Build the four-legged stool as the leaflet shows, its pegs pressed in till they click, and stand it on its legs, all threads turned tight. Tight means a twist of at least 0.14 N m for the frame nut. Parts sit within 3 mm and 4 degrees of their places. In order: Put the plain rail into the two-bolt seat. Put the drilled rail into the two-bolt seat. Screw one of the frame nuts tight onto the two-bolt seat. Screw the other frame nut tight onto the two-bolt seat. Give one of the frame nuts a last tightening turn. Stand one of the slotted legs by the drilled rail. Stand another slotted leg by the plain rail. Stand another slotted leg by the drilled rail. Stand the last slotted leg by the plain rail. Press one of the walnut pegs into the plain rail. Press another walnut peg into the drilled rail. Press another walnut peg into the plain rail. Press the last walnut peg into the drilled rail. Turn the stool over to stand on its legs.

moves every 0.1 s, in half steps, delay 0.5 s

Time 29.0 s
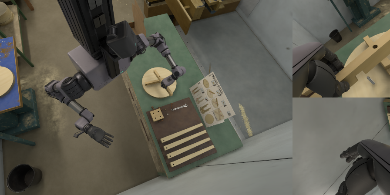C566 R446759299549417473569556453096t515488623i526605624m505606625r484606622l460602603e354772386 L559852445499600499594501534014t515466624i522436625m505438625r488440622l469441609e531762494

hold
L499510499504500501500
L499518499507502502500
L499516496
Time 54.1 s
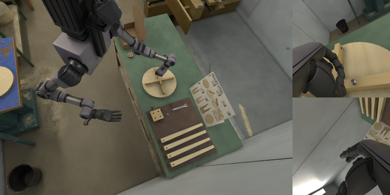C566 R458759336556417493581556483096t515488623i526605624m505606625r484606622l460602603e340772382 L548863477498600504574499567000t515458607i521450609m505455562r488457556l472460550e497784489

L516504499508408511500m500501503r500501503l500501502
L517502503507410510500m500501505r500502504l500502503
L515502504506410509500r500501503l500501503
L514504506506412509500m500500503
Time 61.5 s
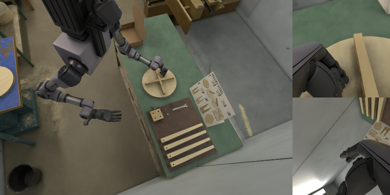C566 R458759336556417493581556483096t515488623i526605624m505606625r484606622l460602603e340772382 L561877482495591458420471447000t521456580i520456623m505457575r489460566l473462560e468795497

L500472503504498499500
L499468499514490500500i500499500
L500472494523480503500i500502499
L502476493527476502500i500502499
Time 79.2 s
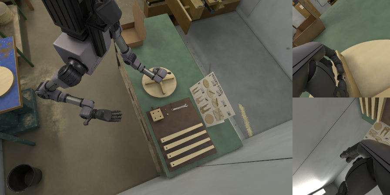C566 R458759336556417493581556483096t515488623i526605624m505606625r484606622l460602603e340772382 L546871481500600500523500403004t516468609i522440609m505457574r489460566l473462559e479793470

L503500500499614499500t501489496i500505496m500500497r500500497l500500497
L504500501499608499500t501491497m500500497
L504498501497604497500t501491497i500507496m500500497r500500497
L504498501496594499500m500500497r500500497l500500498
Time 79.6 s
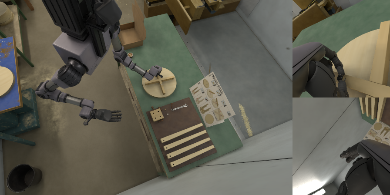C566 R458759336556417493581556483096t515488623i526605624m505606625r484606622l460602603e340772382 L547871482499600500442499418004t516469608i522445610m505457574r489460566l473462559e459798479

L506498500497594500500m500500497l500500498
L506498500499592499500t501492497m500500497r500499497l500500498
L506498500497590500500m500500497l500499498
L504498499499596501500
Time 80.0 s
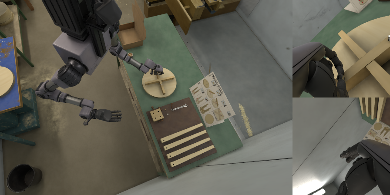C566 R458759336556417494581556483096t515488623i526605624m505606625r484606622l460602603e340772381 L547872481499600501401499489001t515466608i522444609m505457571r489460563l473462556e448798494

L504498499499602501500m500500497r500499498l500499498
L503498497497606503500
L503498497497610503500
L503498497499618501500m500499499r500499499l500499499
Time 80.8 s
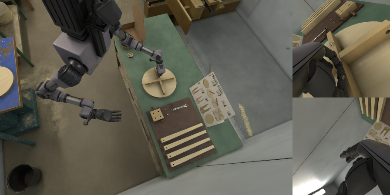C566 R458759336556417493581556483096t515488623i526605624m505606625r484606622l460602603e340772382 L548872481500600501480499598000t515465608i522443609m505457564r488458557l473461552e470790513

L499494496500556503500
L500494497503516503500
hold
Lt501496498i499506497m500499499
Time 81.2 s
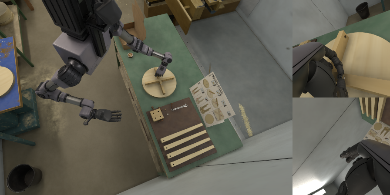C566 R458759336556417493581556483096t515488623i526605624m505606625r484606622l460602603e340772382 L547872480501600500563499578000t516464607i522443609m505456563r488457556l472460551e493785496

L503498497500498500500t501498499i500504498
L504494499500492500500t500499500i500501500m500501500
L504492501500470500500t499500500i500499500m500501501
L506496503500428500500
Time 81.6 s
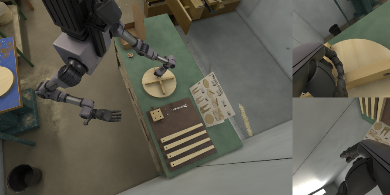C566 R458759336556417493581556483096t515488623i526605624m505606625r484606622l460602603e340772382 L547871480500600500586500550001t515465608i522443609m505456563r488457556l472460551e505779483

L504498504500396500500t500501500i500500499
L503498506499382499500t500502500i500500499
L501500504499382499500t500504500i500498499
L500500506499384499500
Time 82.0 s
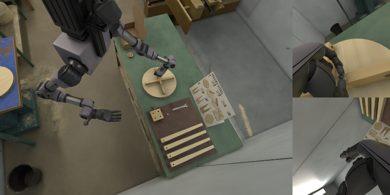C566 R458759336556417493581556483096t515488623i526605624m505606625r484606622l460602603e340772382 L547871479500600500583500556002t515466609i522442610m505456563r488457556l472460551e504779483

L499500504499384499500i500498500m500500501r500500501l500500501
L496500504497386497500t501501500m500501505r500501505l500501504
L496500501497396497500t501500500m500500506r500503506l501502505
L497500500497402497500m500500506r500502507l501502506
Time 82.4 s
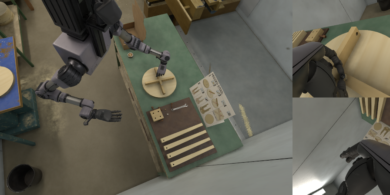C566 R458759336556417494581556483096t515488623i526605624m505606625r484606622l460602603e340772381 L548870480500600502521498598004t515467609i522440610m505456563r488457556l472460551e487787502

L499498501500406497500m500500506r500501505
L496500501500410497500l500500503
L497500500501410496500m500500503r500500502
L496502499503408497500l500500501
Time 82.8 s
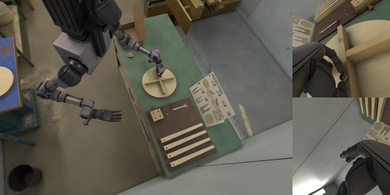C566 R458759336556417493581556483096t515488623i526605624m505606625r484606622l460602603e340772382 L548870481499600501439498580008t515470608i522438609m505456566r488458559l472461554e465790514

L496500499503398500500
L496500499503390500500
L499500499501382499500
L497500497501380499500
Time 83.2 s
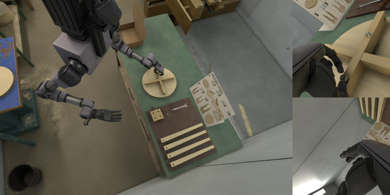C566 R458759336556417493581556483096t515488623i526605624m505606625r484606622l460602603e340772382 L547870482499600499402499522007t515470608i522438609m505457573r489460565l473462559e450795506

L497500497503384500500
L497500497504382501500
L499502496503380503500
L501502496503384503500
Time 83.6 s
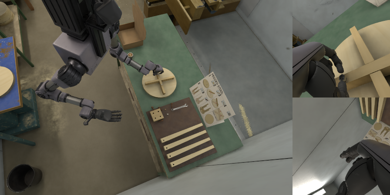C566 R458759336556417493581556483096t515488623i526605624m505606625r484606622l460602603e340772382 L547870482499600499416498445007t515470608i522438609m505456574r489460566l473462559e449798490

L499500499503422503500
L497498500503470503500
hold
hold
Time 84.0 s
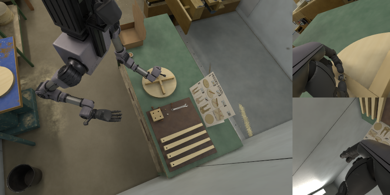C566 R458759336556417493581556483096t515488623i526605624m505606625r484606622l460602603e340772382 L546871481501600499491499400007t515470608i522438609m505456574r489460566l473462559e464798475

hold
hold
L501502501500506500500t500497500i500502500
L501502501499520499500t500495500i500505500
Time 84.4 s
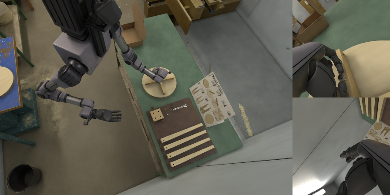C566 R458759336556417493581556483096t515488623i526605624m505606625r484606622l460602603e340772382 L546871480500600500536500407007t515470608i522438609m505456574r489460566l473462559e480793469

L500502503499558499500
L499502504500598500500t500497500i500505500
L499502504500614500500t500500499i500501499
L500500506500620500500t501497498i500503498m500500498r500500498l500500499
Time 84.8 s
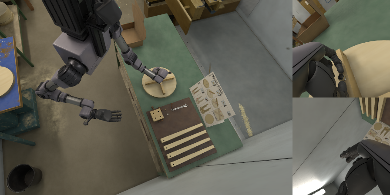C566 R458759336556417493581556483096t515488623i526605624m505606625r484606622l460602603e340772382 L546871480500600500536500407007t515470608i522438609m505456574r489460566l473462559e481792469

L500500506501620499500t501493496i500506496m500500497r500500497l500500497
L501500504500618497500t500492496m500500497
L503500506499616499500t500491496i500506497m500500497r500500497
L503498506499610499500m500500497r500500497l500500498
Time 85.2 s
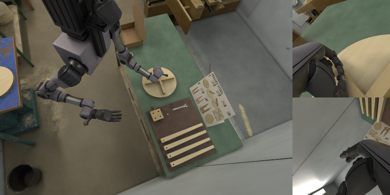C566 R458759336556417493581556483096t515488623i526605624m505606625r484606622l460602603e340772382 L546871481500600500484499401002t516466609i522442610m505456574r489460566l473462559e470796473

L503498506499600499500t500492497m500500497l500500498
L506498506499596499500m500500497r500500497l500500498
L506498506497592500500m500500497l500500498
L507496504497594500500
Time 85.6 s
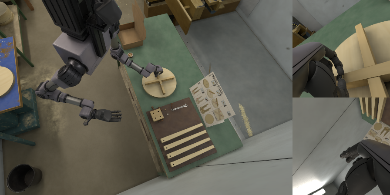C566 R458759336556417494581556483096t515488623i526605624m505606625r484606622l460602603e340772381 L547871481499600500412499452001t516466608i522444608m505456571r489460563l473462557e451799486

L507496504497592500500m500500497r500499498l500499498
L508496503497594500500
L510496502497600500500
L508496500499608501500m500499498r500499499l500499499
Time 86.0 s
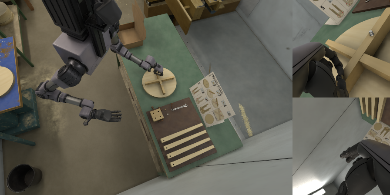C566 R458759336556417494581556483096t515488623i526605624m505606625r484606622l460602603e340772381 L547872481499600501403499524000t516466608i522444608m505456567r489460559l473462555e449796501

L510496499499612501500
L509496497499616501500
L507496496499618501500r500499499l500499499
L506496494499620501500
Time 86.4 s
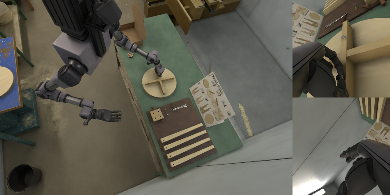C566 R458759336556417493581556483096t515488623i526605624m505606625r484606622l460602603e340772382 L547872481500600501442499581000t516465607i522444608m505456564r488459557l473461552e460792513

L504496493500618503500
L502494490501600504500
L502492490501554504500
L502494490500518503500
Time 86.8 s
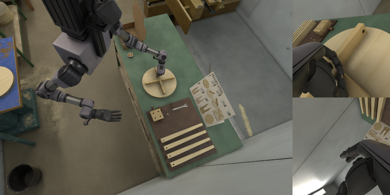C566 R458759336556417493581556483096t515488623i526605624m505606625r484606622l460602603e340772382 L547872481501600501524499597000t516465607i522444608m505455562r488458557l472461552e481788507

Lt500492497i500507497
L502498493
hold
hold
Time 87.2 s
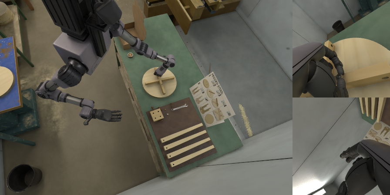C566 R458759336556417493581556483096t515488623i526605624m505606625r484606622l460602603e340772382 L547871480501600500585500553000t516465608i522444609m505455562r488457556l472460551e503780485

L503496492500492500500t500495498i500504498
L504494493500478500500t500499500i500501500
L506496494501440499500t500501500i500500499
L507496496501402499500i500499499
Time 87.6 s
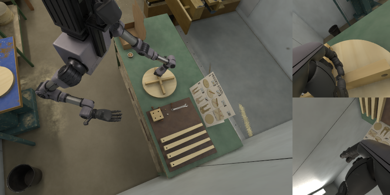C566 R458759336556417493581556483096t515488623i526605624m505606625r484606622l460602603e340772382 L547871481500600500587500550000t516465608i522445609m505455562r488457556l472460551e505778483

L506496500499386499500t500501499
L504498501497384500500t500501499i500499499
L504498501497380500500t500504500i500497500
L504498504497380497500t500504500i500497499
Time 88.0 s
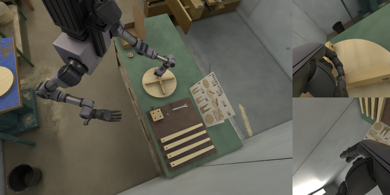C566 R458759336556417493581556483096t515488623i526605624m505606625r484606622l460602603e340772382 L547871480500600500579500561001t515466609i522444610m505455562r488457556l472460551e503780485

L501498504497386497500t500502500
L499500504497392497500i500499499
L497500503500400497500
L497500503500404497500
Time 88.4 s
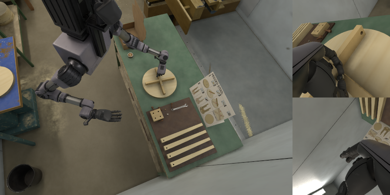C566 R458759336556417494581556483096t515488623i526605624m505606625r484606622l460602603e340772381 L548871480499600502506498600004t515467608i522441609m505455562r488457556l472460551e484788505

L499500501500408497500i500501500
L497500500501410499500i500502500
L496502499501408499500
L496502499503402497500i500500501m500501505r500502504l500502504
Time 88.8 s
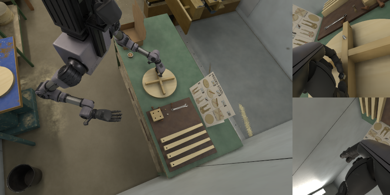C566 R458759336556417493581556483096t515488623i526605624m505606625r484606622l460602603e340772382 L548870481499600500430499571008t515470608i522438609m505455562r488457556l472460551e462791514

L497502500504390499500i500499501r500502505
L499502499503384500500m500501505
L497500497503380500500m500500502
L497498497503378500500m500500503r500500503l500500502
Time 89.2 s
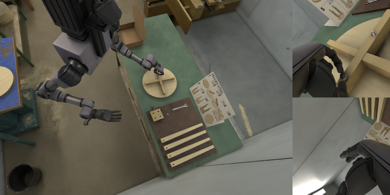C566 R458759336556417493581556483096t515488623i526605624m505606625r484606622l460602603e340772382 L547870482499600499400499510008t515470608i522439609m505455562r488457556l472460551e449796503

L499498496503380500500m500500504r500501504l500501503
L500500497504382501500m500500505r500501504l500501504
L500504494503382503500
L500502494503408503500m500500502r500500502
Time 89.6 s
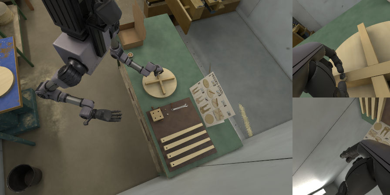C566 R458759336556417493581556483096t515488623i526605624m505606625r484606622l460602603e340772382 L547871482499600498425499434007t515470608i522438609m505456568r489459560l473462555e451799487

L500498500503456503500r500500501
Lm500500501
L497500500500498503500i500499500
hold
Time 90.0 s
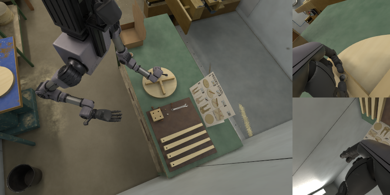C566 R458759336556417493581556483096t515488623i526605624m505606625r484606622l460602603e340772382 L546871481501600499506499400007t515470608i522438609m505456572r489460565l473463558e469797473

hold
L500500500500506500500t500496500i500504500
L503500500500520500500t500495500i499505500
L501502501500560500500t501500500
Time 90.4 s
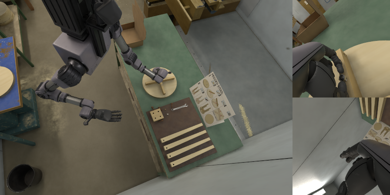C566 R458759336556417493581556483096t515488623i526605624m505606625r484606622l460602603e340772382 L546871480500600500536500407008t515470608i522438609m505456574r489460566l473463559e481793469

L500502506499598499500t500501500i499505500
L497502506500614500500t500499499i500501499
L501500504501620499500t500494498i500503498m500500498r500500498l500500499
L504500501499618499500t501492497i500506496m500500497r500500497l500500497
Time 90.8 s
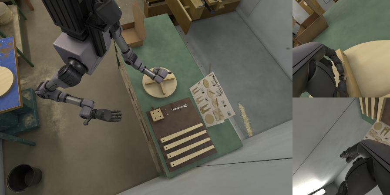C566 R458759336556417493581556483096t515488623i526605624m505606625r484606622l460602603e340772382 L546871480500600500533500406006t515469608i522439610m505456574r489460566l473463559e481792469

L503500503499618499500m500500497
L503500503497612497500t501493497i499508496m500500497r500500497
L501498501497612497500m500500497r500500497l500500498
L503498500499602499500m500500497l500500498
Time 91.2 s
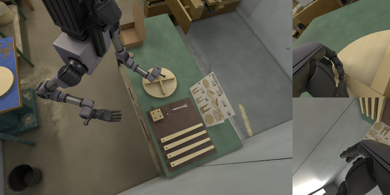C566 R458759336556417493581556483096t515488623i526605624m505606625r484606622l460602603e340772382 L547871481499600500462500407004t515468608i522443609m505456574r489460566l473463559e464798475

L503498500499596499500m500500497r500500497l500500498
L500498500497592500500t501493497m500500497l500499498
L500498500497592500500m500500497r500499497l500499498
L501500499497592500500
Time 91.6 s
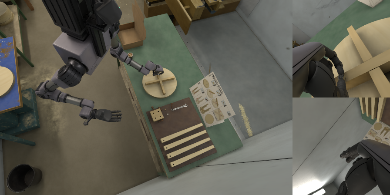C566 R458759336556417494581556483096t515488623i526605624m505606625r484606622l460602603e340772381 L548871481499600500405499470001t515466608i522444609m505456570r489460562l473463556e450798490

L500500500497596500500m500500497l500499498
L499498499499598501500m500499498r500499499
L499498499499604501500
L499498499497612503500
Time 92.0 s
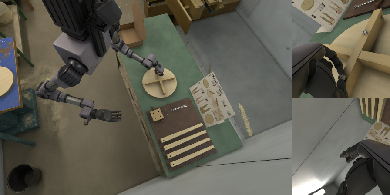C566 R458759336556417494581556483096t515488623i526605624m505606625r484606622l460602603e340772381 L548871481500600501409499541001t515465608i522443609m505456566r489460559l473462553e451795505

L499498499500618503500r500499499l500499500
L499498499500620503500
L497498500500620503500
L496498499500618503500
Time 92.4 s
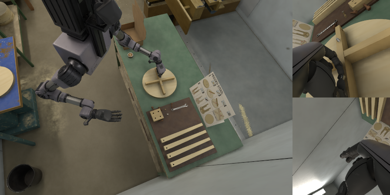C566 R458759336556417493581556483096t515488623i526605624m505606625r484606622l460602603e340772382 L548871480501600501459499591001t515465607i522443609m505456563r488459557l473461551e465790513

L496496499500600503500
L497494500501554504500
L497496500503518503500
Lt502494498i499506497m500500499
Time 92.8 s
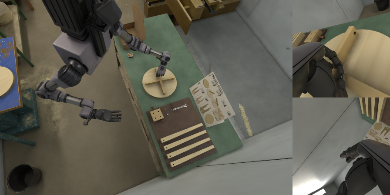C566 R458759336556417493581556483096t515488623i526605624m505606625r484606622l460602603e340772382 L548872479501600500545499589001t515465607i522443609m505455563r488458556l472460551e488787501

Lt502497498i500504498r500499500
L501498501501498501500t502498499i500502499
L501496501500492500500t500499500i500501500m500500501r500501500
L504494501500470500500t500499500i500499500m500500501r500501500
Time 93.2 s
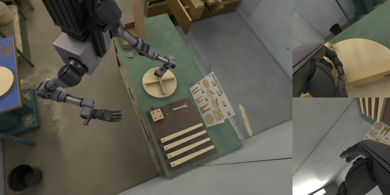C566 R458759336556417493581556483096t515488623i526605624m505606625r484606622l460602603e340772382 L548871479500600499586500551001t514466608i522444609m505455563r488458556l472460551e506778482

L504496504501428499500t499500499
L506498503500396497500t500501499i500499499
L503500506499384499500
L504498504497382500500t500504500i500498499
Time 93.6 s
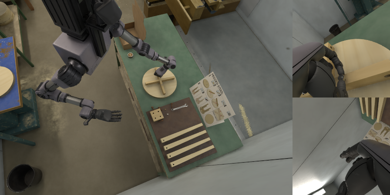C566 R458759336556417493581556483096t515488623i526605624m505606625r484606622l460602603e340772382 L548871479500600500586500552002t515467608i522444609m505455562r488457556l472460551e507777481

L503498503497380497500t500503500
L500500503497384497500t500502500i500499499
L497500503497390497500i500499499
L500500503497396497500
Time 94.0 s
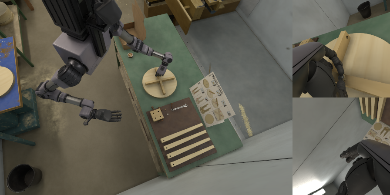C566 R458759336556417494581556483096t515488623i526605624m505606625r484606622l460602603e340772381 L548871480500600502542498591004t514467608i522441610m505455563r488458556l472460551e493785496

L499500501499402496500
L499500499500408497500i500501500
L499498499500410497500i500500501m500500502r500500502l500501501
L497500500501410496500t501499500i500499501m500501505r500501505l500501504
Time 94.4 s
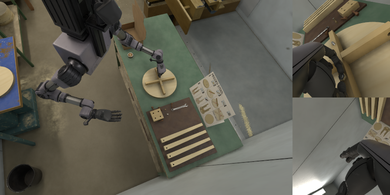C566 R458759336556417494581556483096t515488623i526605624m505606625r484606622l460602603e340772381 L548871481499600502457498590008t514470608i522439609m505455563r488458556l472460551e470789513

L496502499503408497500t501499501m500502507r500501506l501502505
L497502497501400499500m500501507r500501505l500502505
L499500499501386499500m500500505r500501505l500501504
L497500497503382500500m500499503r500501504l500500503
